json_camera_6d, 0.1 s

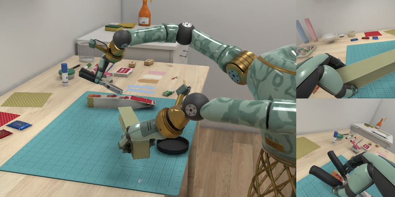R -173 -72 1282, -44 85 30, -4 -35 94, 43, tips 12 10 104, 18 68 105, 4 65 105. L -24 110 870, -12 56 82, 98 -5 19, 34, tips 13 -14 104, 17 -61 105, 3 -61 105. Camera 517, 2 -93 -36
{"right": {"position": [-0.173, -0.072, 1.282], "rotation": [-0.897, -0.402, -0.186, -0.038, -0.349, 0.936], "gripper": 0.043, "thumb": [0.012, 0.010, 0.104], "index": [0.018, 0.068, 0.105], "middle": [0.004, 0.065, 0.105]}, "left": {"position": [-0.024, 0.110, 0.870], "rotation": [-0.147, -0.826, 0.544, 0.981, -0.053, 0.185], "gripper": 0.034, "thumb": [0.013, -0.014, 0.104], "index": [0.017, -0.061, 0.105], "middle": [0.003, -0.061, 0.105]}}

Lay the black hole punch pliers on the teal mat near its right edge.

{"right": {"position": [-0.166, -0.088, 1.334], "rotation": [-0.879, -0.474, -0.052, 0.127, -0.337, 0.933], "gripper": 0.029, "thumb": [0.014, 0.025, 0.103], "index": [0.017, 0.058, 0.104], "middle": [0.004, 0.061, 0.104]}, "left": {"position": [-0.024, 0.109, 0.870], "rotation": [-0.147, -0.826, 0.544, 0.981, -0.053, 0.185], "gripper": 0.019, "thumb": [0.012, -0.021, 0.103], "index": [0.018, -0.057, 0.104], "middle": [0.003, -0.058, 0.105]}}
